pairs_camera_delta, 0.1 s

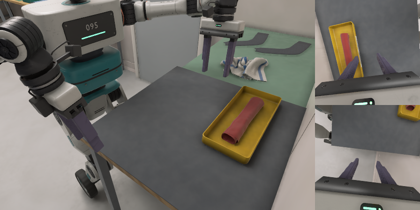R -170 84 501, 24 74 63, 76 27 -60, 68. L 204 -122 723, -1 88 48, -76 -31 57, 70. Base. Camera 514, -3 -78 -62

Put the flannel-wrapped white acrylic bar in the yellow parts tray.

done
